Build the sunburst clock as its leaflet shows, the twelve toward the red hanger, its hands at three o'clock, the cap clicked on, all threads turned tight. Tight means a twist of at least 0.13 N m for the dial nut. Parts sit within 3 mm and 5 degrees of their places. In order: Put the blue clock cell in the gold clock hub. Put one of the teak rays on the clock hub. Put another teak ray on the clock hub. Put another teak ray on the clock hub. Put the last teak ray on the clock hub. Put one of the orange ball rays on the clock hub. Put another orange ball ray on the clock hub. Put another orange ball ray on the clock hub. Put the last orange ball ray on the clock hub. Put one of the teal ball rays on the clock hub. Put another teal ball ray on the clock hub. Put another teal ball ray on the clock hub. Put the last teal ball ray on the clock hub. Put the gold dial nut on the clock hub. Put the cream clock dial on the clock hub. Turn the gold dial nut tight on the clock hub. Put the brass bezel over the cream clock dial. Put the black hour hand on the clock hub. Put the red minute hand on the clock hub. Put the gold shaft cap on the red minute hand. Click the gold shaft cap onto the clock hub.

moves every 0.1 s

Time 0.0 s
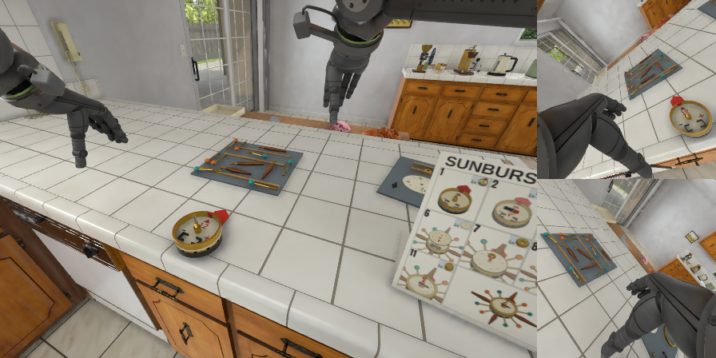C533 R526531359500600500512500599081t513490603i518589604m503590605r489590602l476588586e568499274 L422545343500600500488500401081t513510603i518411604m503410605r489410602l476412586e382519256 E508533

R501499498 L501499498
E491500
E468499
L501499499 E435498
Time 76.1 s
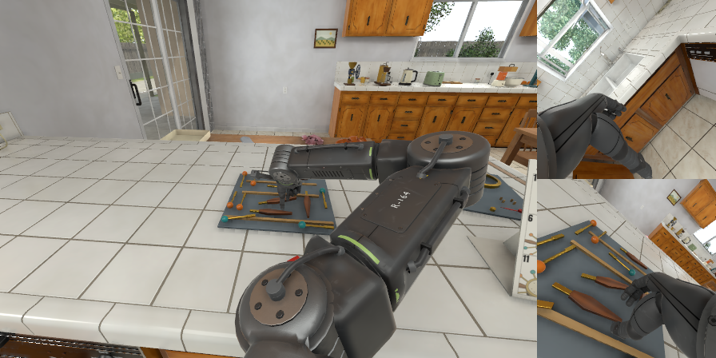C530 R508602394498600500525501597035t512514605i520563605m506560605r492534555l482533550e563539328 L378545163500600500598500479081t513510603i518411604m503410605r489410602l476412586e461519117 E423530

R517492575502503506500e484515525
R518495578503503506500m500502500
R518496579504503506500
R518496579504503505500
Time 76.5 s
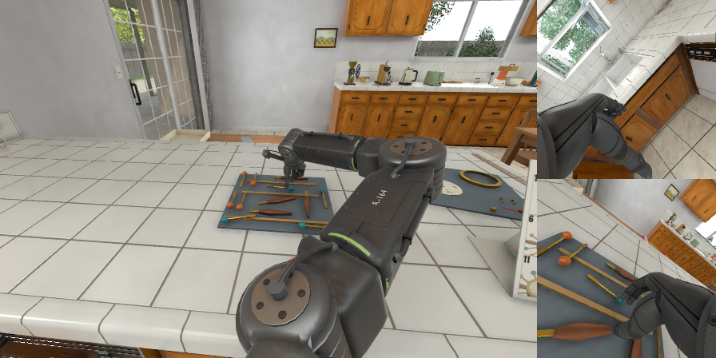C530 R514600422490600501528502596037t512514605i520564605m505564605r492534555l482533550e556544336 L378546163500600500598500479081t513510603i518411604m503410605r489410602l476412586e460520116 E423530

R518496578504503505500
R517497575504504505500
R515497564504503504500
R512498550504503503500
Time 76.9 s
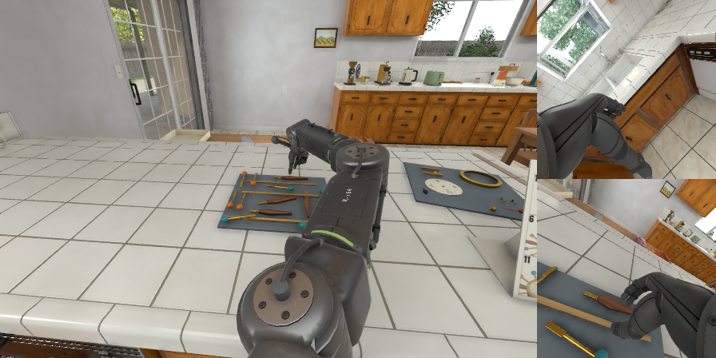C530 R518599446484599503531502595037t512514605i520564605m505564605r492534555l482533550e542551348 L378546163500600500598500479081t513510603i518411604m503410605r489410602l476412586e461520116 E423530

R508498530
hold
hold
hold
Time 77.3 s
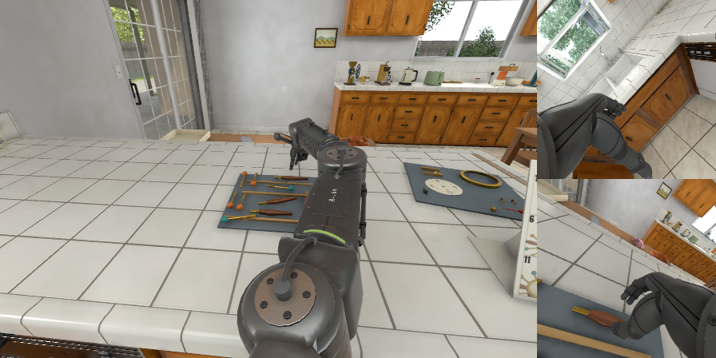C530 R520598451484599505532500595037t512514605i520564605m505564605r492534555l482533550e534554352 L378546163500600500598500479081t513510603i518411604m503410605r489410602l476412586e461520116 E423530

R501499500
R500499500500500500500
hold
hold
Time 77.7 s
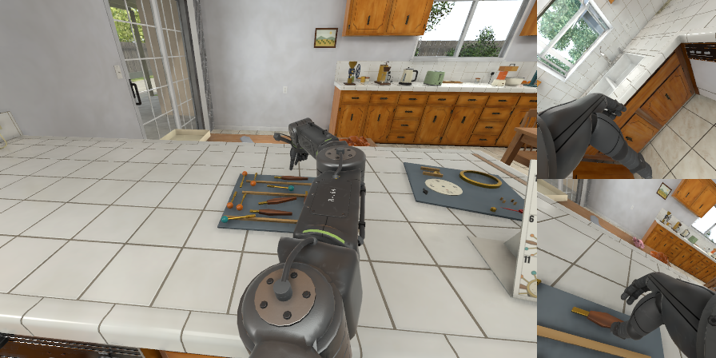C530 R520599452484599505532500595037t512514605i520564605m505564605r492534555l482533550e533554353 L378546163500600500598500479081t513510603i518411604m503410605r489410602l476412586e461519116 E423530

R501499499
hold
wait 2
R499509498
R497519498
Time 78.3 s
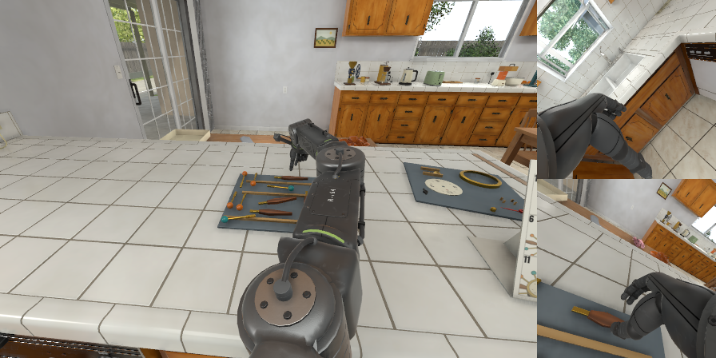C530 R520600452484599505532500595037t512514605i520564605m505564605r492534555l482533550e533555353 L378546163500600500598500479081t513510603i518411604m503410605r489410602l476412586e461519116 E423530

R496527498501501500500
R496528499
R496525499
R497521499500500500500
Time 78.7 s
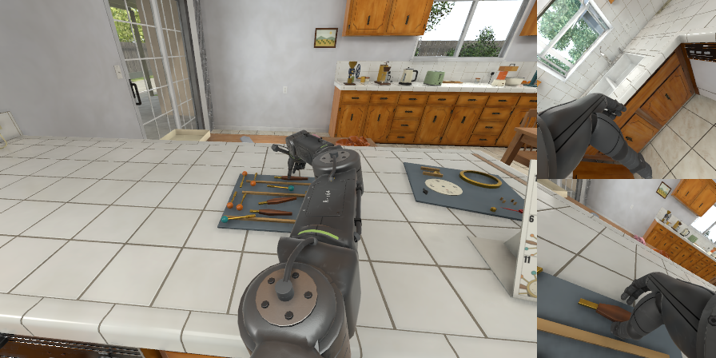C530 R518609452484598506533499595037t512514605i520564605m505564605r492534555l482533550e533556353 L378546163500600500598500479081t513510603i518411604m503410605r489410602l476412586e461519116 E423530

R498513499
hold
hold
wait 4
Rt500506500i500495500m500495500
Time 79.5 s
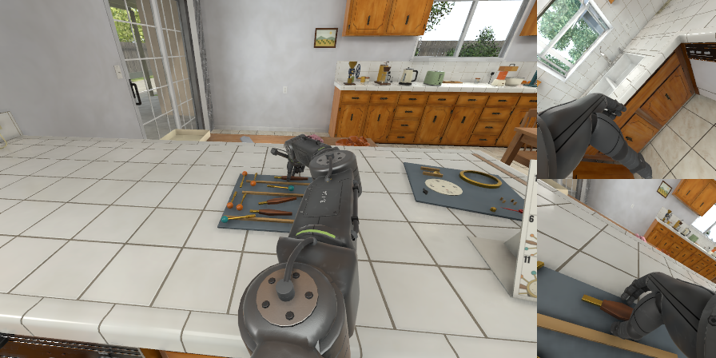C530 R517612452484598506532500595037t512514605i520564605m505564605r492534555l482533550e532557353 L378546163500600500598500479081t513510603i518411604m503410605r489410602l476412586e461519116 E423530

hold
Rt500506500i500495500m500495500
Rt500505500i500495500m500495500
Rt500505500i500495500m500495500
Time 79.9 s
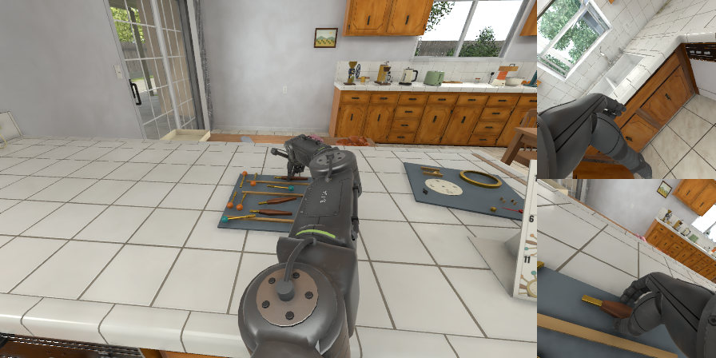C530 R517612452484598506532500595025t513521605i520558605m505559605r492534555l482533550e532557353 L378546163500600500598500479081t513510603i518411604m503410605r489410602l476412586e461519116 E423530

Rt500505500i500495500m500495500
Rt500500499i500494500m500500499
Rt500503499i500499499m500499499
Rt501510497i499496498m500496498r500500499l500500499
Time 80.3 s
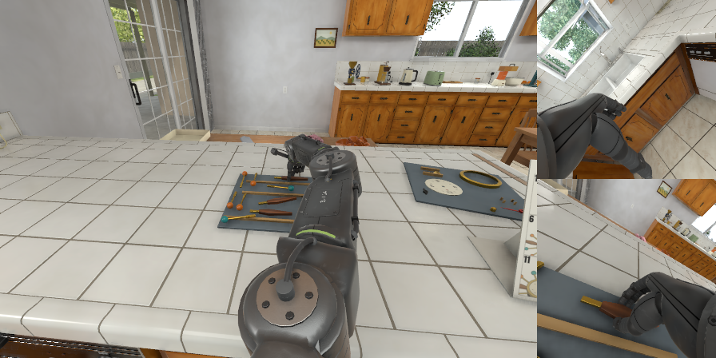C530 R517612452484598506532500595022t512521605i520554606m505557605r492534555l482533550e531557353 L378546163500600500598500479081t513510603i518411604m503410605r489410602l476412586e461519116 E423530

Rt502518495i499495498m500492498r500500497l500500498
Rt502521494i499492498m499491497
Rt502519494i499491498m499491497l501500498
Ri499490497r500500498l501501498
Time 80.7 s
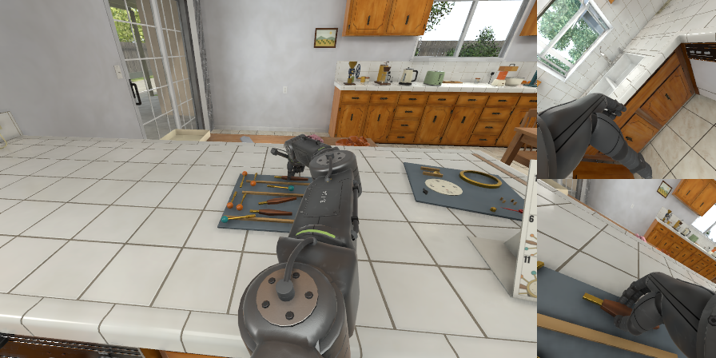C530 R517612452484598506532500595019t513525604i520555605m505556605r492534553l482533548e532557353 L378546163500600500598500479081t513510603i518411604m503410605r489410602l476412586e461519116 E423530

Rr500500498
Rr500500498l500500498
hold
Rt501517494i498491497r500500498l500500498
hold
Rr500500498l501498500
Rl501498500
hold
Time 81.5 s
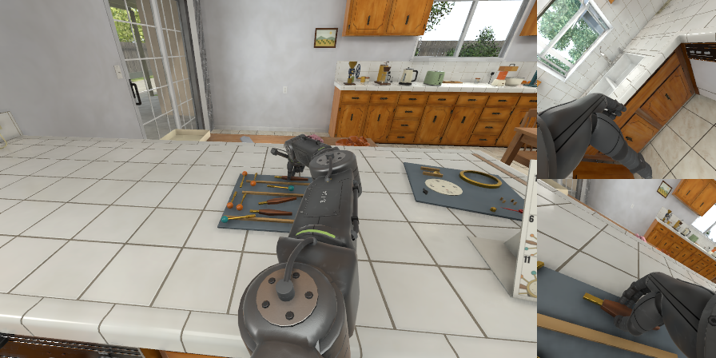C530 R517612452484598506532500595018t513524604i520554605m505556605r492533549l483532545e532557353 L378546163500600500598500479081t513510603i518411604m503410605r489410602l476412586e461519116 E423530

Rl501500500
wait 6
R501488499
R501476499
R501459499
R500449499
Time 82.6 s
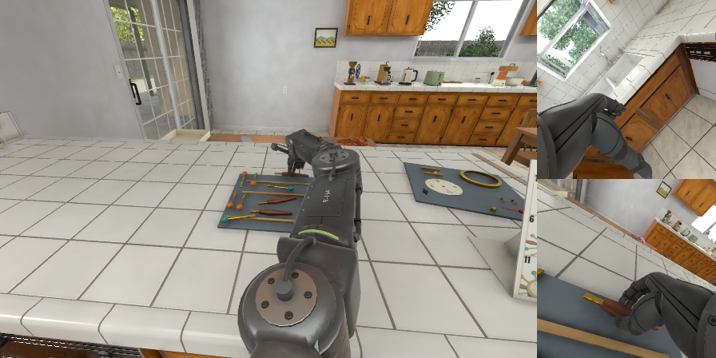C530 R517606452484598506533500595018t513524604i520554605m505556605r492533549l483532545e532556353 L378546163500600500598500479081t513510603i518411604m503410605r489410602l476412586e461519116 E423530

R501449498
R501456498
R501471498
hold
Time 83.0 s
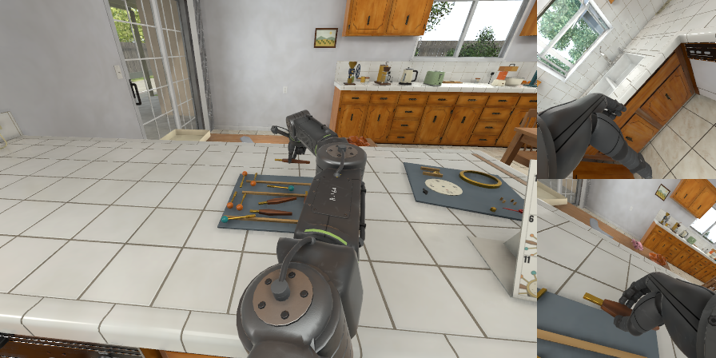C530 R517592452484599506533500595018t513524604i520554605m505556605r492533549l483532545e533553353 L378546163500600500598500479081t513510603i518411604m503410605r489410602l476412586e461519116 E423530

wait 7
R501498499
hold
hold
hold
R500497499 L501498499
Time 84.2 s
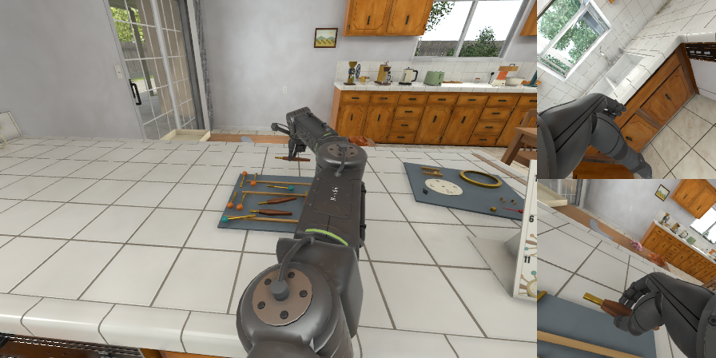C530 R518590452484598506533500595018t513524604i520554605m505556605r492533549l483532545e532553353 L378546163500600500598500479081t513510603i518411604m503410605r489410602l476412586e461519116 E423530

R500491499e500494500 L501492499e500493500
R501483499e500486500 L501484498e500484500
R501474499e500477500 L501475498e500476500
R501467498e500472500 L501468498e500470501
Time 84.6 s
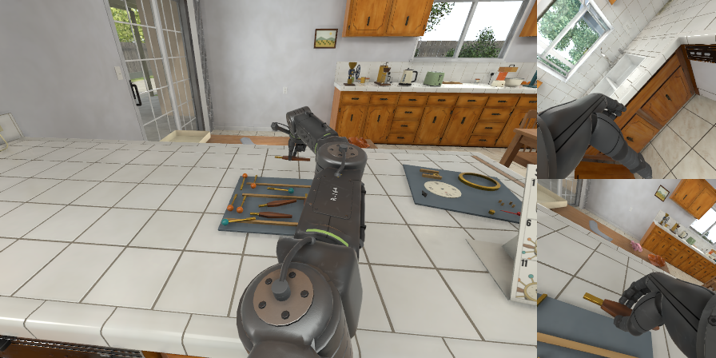C530 R518590452484598506533500595018t513524604i520554605m505556605r492533549l483532545e532552353 L378545163500600500598500479081t513510603i518411604m503410605r489410602l476412586e461518116 E423530

R501464498e499470500 L501466498e500468502
R501466499e500471500 L500468499e500470501
R501469499e500472500 L500470499e500471501
R500471499e500473500 L500472499e500472500
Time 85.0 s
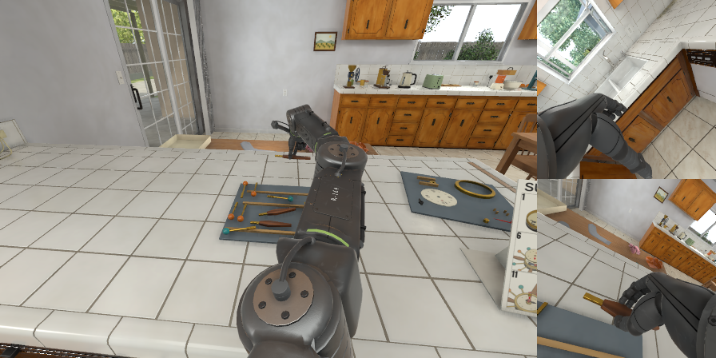C530 R518588452484598506532500595018t513524604i520554605m505556605r492533549l483532545e532553353 L378544163500600500598500479081t513510603i518411604m503410605r489410602l476412586e461519117 E423530

R500471499e500472500 L501472498e500472500
R500472499e500472500 L501473498e500473499
R501476499e501472500 L501477498e500475498
R501484498e502479499 L501485498e500482498
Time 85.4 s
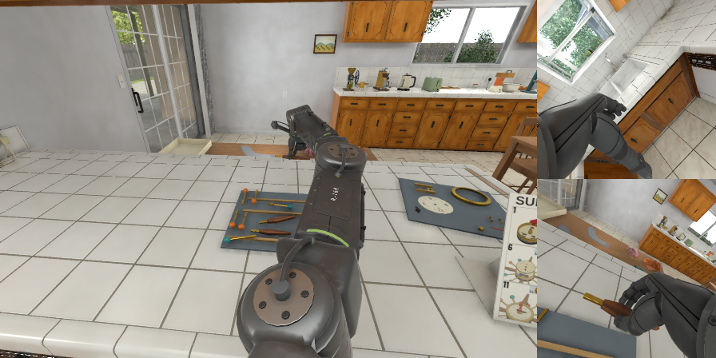C530 R517589452484598506533500595018t513524604i520554605m505556605r492533549l483532545e532553353 L378544163500600500598500479081t513510603i518411604m503410605r489410602l476412586e461519116 E423530

hold
hold
hold
hold
B500500498
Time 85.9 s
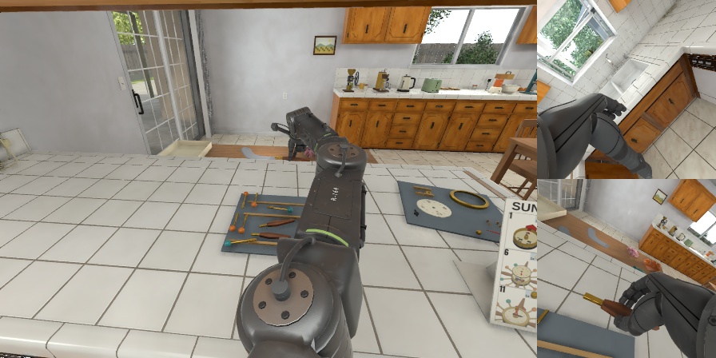C530 R517590451484598506533500595018t513524604i520554605m505556605r492533549l483532545e533553353 L378546163500600500598500479081t513510603i518411604m503410605r489410602l476412586e461520116 E423530

B501503487
B502506469
B503509453
B503511444
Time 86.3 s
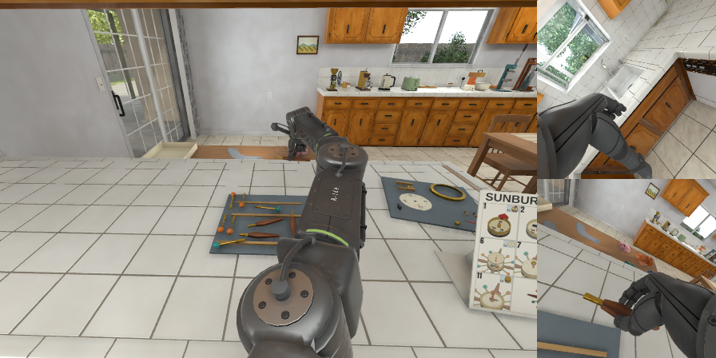C530 R517590451484599506533500595018t513524604i520554605m505556605r492533549l483532545e533553352 L378545163500600500598500479081t513510603i518411604m503410605r489410602l476412586e461520116 E423530

B503512441
B503511446
B503509457
B502505475
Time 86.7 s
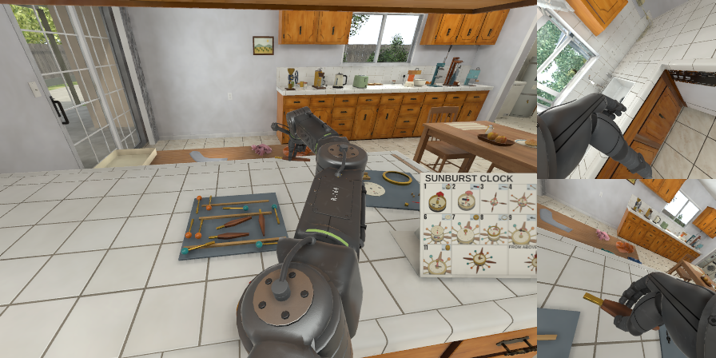C530 R517590452484598506532500595018t513524604i520554605m505556605r492533549l483532545e532553353 L378546163500600500598500479081t513510603i518411604m503410605r489410602l476412586e460519116 E423530

hold
hold
hold
hold
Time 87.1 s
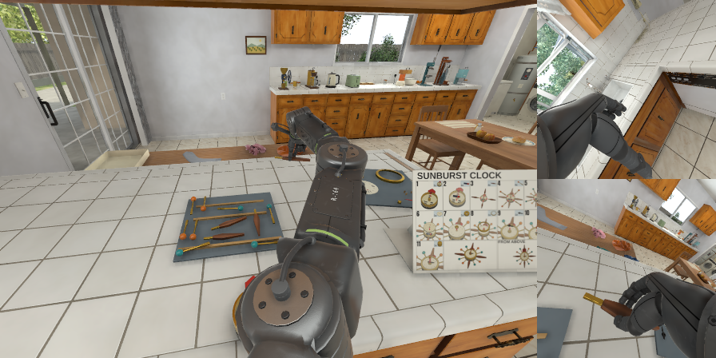C530 R517590451484598506532500595018t513524604i520554605m505556605r492533549l483532545e533553353 L378545163500600500598500479081t513510603i518411604m503410605r489410602l476412586e461519116 E423530

hold
hold
hold
hold
hold
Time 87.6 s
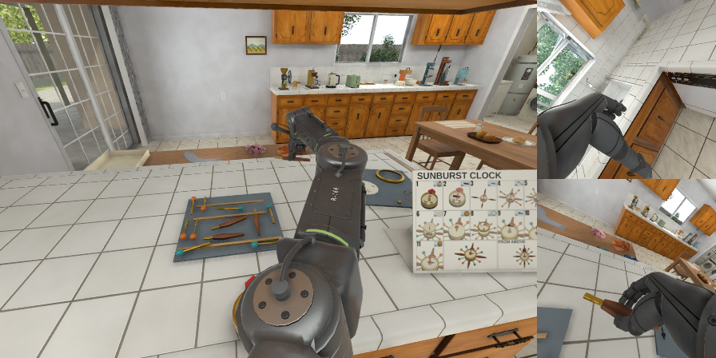C530 R518590451484598506533500595018t513524604i520554605m505556605r492533549l483532545e533553353 L378546163500600500598500479081t513510603i518411604m503410605r489410602l476412586e461519116 E423530

R497503488500493500500
R492507475500485500500
R486514459500475500500
R482519446500468501500
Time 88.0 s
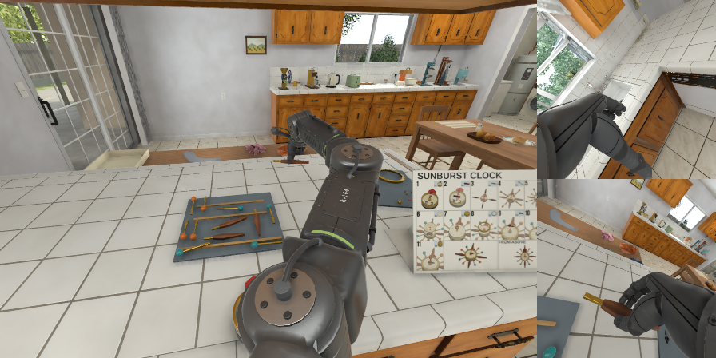C530 R515592446484599504520499598018t513524604i520554605m505556605r492533549l483532545e541552349 L378545163500600500598500479081t513510603i518411604m503410605r489410602l476412586e461519116 E423530

R479522438499464502500
R477523435499462502500
R476524435498461501500
R476524436498460501500
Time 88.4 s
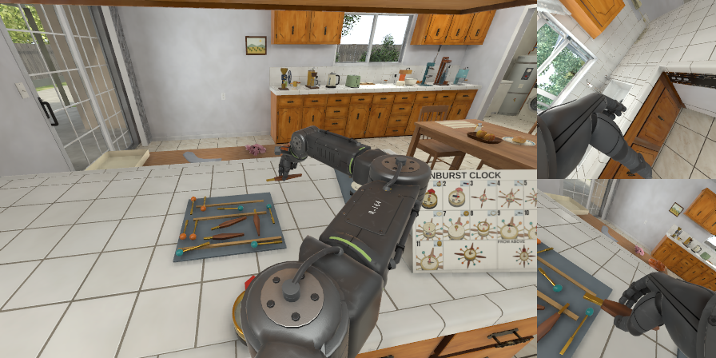C530 R508599426483599498479499598018t513524604i520554605m505556605r492533549l483532545e556554338 L378545163500600500598500479081t513510603i518411604m503410605r489410602l476412586e460519116 E423530

R475523437498460501500
R475523437498460501500
R475523436498460502500
R476523436499460501500e512525484
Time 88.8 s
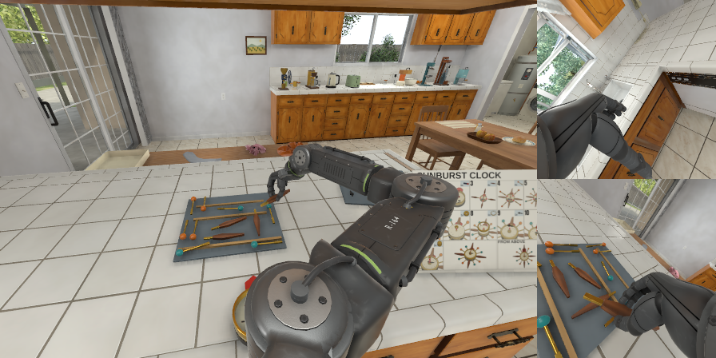C530 R501607406486598489439500580018t513524604i520554605m505556605r492533549l483532545e563560331 L378545163500600500598500479081t513510603i518411604m503410605r489410602l476412586e460519116 E423530

R476523436499461501500e509526486
R475523437499461501500e506523489
R475523437498460501500
R475522437498460501500
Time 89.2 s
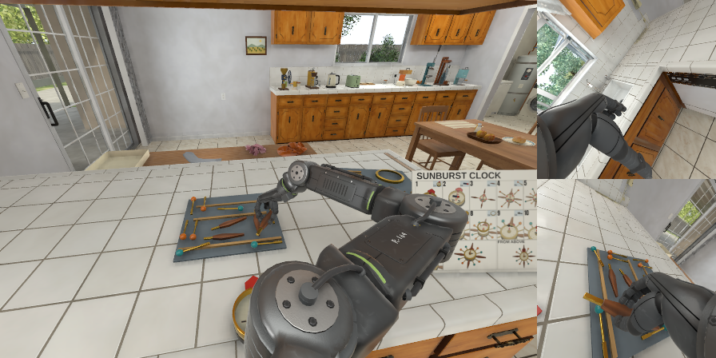C530 R493615385492598484411500547018t513524604i520554605m505556605r492533549l483532545e566568327 L378546163500600500598500479081t513510603i518411604m503410605r489410602l476412586e460520116 E423530

R476521440498460501500
R479522445498462500500
R484526453499471500500
R489531462499481500500
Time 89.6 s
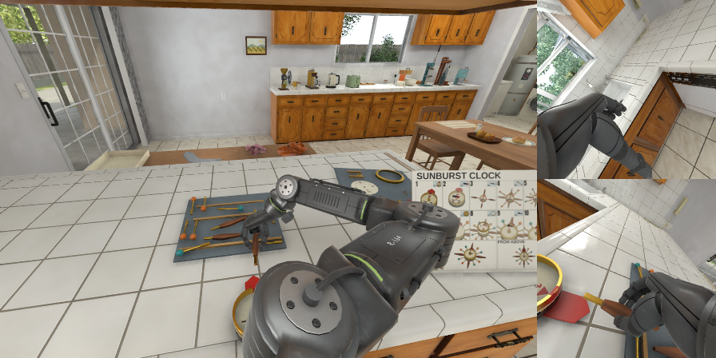C530 R487623367500598481400501507018t513524604i520554605m505556605r492533549l483532545e565571328 L378546163500600500598500479081t513510603i518411604m503410605r489410602l476412586e461520116 E423530

R494533472
R498531482e500511497
R500522489
hold
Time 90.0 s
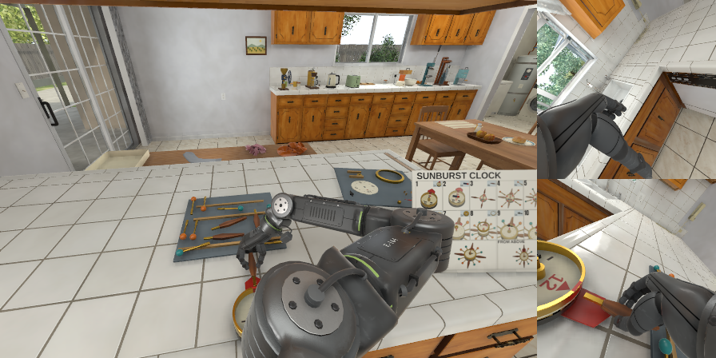C530 R485633360501598480400501499018t513524604i520554605m505556605r492533549l483532545e565574327 L378546163500600500598500479081t513510603i518411604m503410605r489410602l476412586e461520116 E423530

hold
hold
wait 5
R500500501
hold
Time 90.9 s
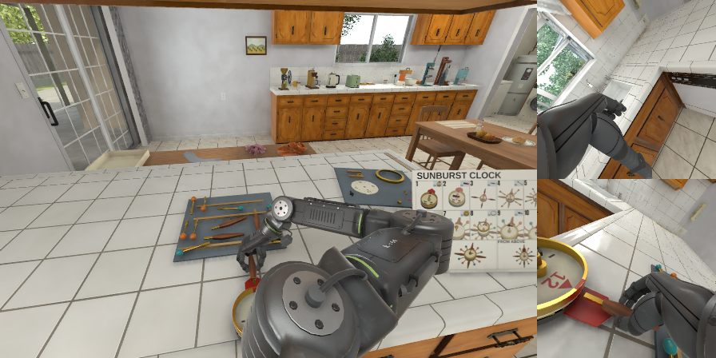C530 R485634359501598480400501499018t513524604i520554605m505556605r492533549l483532545e565574327 L378545163500600500598500479081t513510603i518411604m503410605r489410602l476412586e461519116 E423530

hold
hold
hold
R501500497
R502500494501499501500e504493497
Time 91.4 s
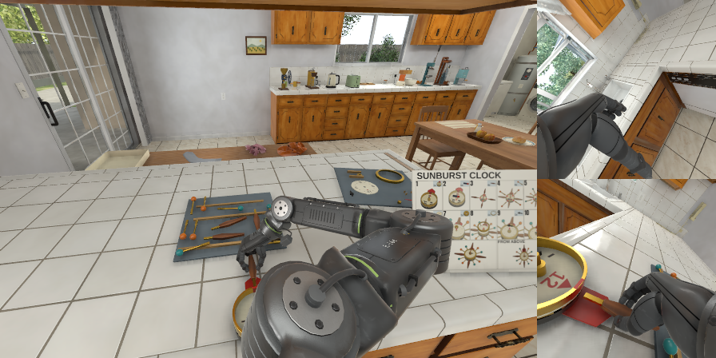C530 R485634359501598480400501499018t513524604i520554605m505556605r492533549l483532545e565574327 L378545163500600500598500479081t513510603i518411604m503410605r489410602l476412586e461519116 E423530

R503500492e504489498
R503499492e503489499
Re502493499
R501499497
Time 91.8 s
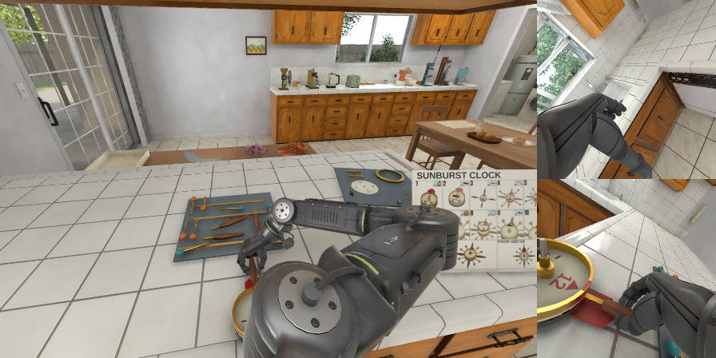C530 R486634357500598481400500498018t513524604i520554605m505556605r492533549l483532545e566571326 L378545163500600500598500479081t513510603i518411604m503410605r489410602l476412586e461520116 E423530

hold
hold
hold
R501500498
R501500497
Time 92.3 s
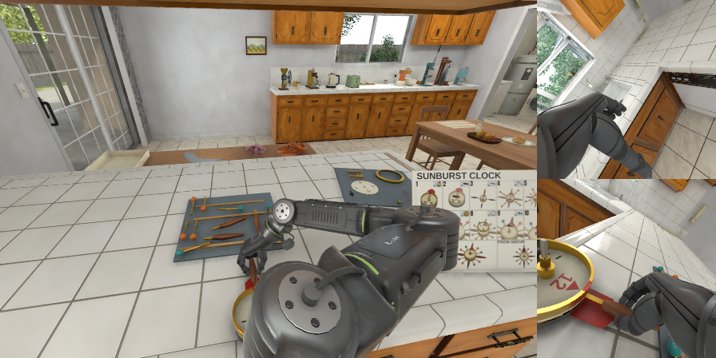C530 R486635357500598481400500498018t513524604i520554605m505556605r492533549l483532545e566571326 L378546163500600500598500479081t513510603i518411604m503410605r489410602l476412586e461520116 E423530

R501500495
R502499494e502493499
R502499493e502489500
R502499493e501488501
